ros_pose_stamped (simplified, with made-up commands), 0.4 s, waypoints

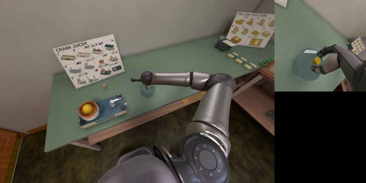R 499 -265 80, 0 0 -100, 71 -70 0, 36, tips 12 15 104, 20 64 105, 5 64 105, -8 34 55. Base. Head -22 55. Camera 118 -29 631, 53 -21 -82, -37 -93 0
pose: {position: {x: 0.4988, y: -0.2655, z: 0.0796}, orientation: {x: 0.923, y: 0.385, z: -0.001, w: 0.001}}
gripper: {position: 0.0365}
thumb: {thumb_x: 0.0123, thumb_y: 0.0148, thumb_z: 0.1042}
index: {index_x: 0.0201, index_y: 0.0637, index_z: 0.1054}
middle: {middle_x: 0.0052, middle_y: 0.0640, middle_z: 0.1053}
ring: {ring_x: -0.0082, ring_y: 0.0341, ring_z: 0.0552}
base: {forward: 0.0000, left: 0.0000, turn_left: 0.000}
head: {pan: -0.383, tilt: 0.958}

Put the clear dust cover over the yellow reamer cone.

pose: {position: {x: 0.4989, y: -0.2657, z: 0.0795}, orientation: {x: 0.922, y: 0.387, z: -0.003, w: -0.001}}
gripper: {position: 0.0230}
thumb: {thumb_x: 0.0124, thumb_y: 0.0213, thumb_z: 0.1043}
index: {index_x: 0.0201, index_y: 0.0552, index_z: 0.1054}
middle: {middle_x: 0.0051, middle_y: 0.0554, middle_z: 0.1053}
ring: {ring_x: -0.0082, ring_y: 0.0341, ring_z: 0.0553}
base: {forward: -0.0004, left: 0.0001, turn_left: -0.001}
head: {pan: -0.381, tilt: 0.957}
